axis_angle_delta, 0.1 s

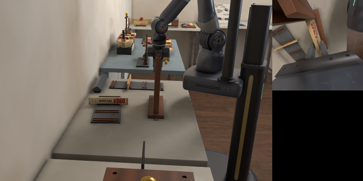R 282 222 205, 0 1 -100, -94 -35 0, 20. Base. Camera -253 1674 635, 39 -86 -33, -91 -42 2

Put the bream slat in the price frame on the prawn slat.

position: 0.0 0.0 1.5; rotation: -0.96 -0.25 0.11 0.1; gripper: 3.4
base: 0.0 0.0 0.0
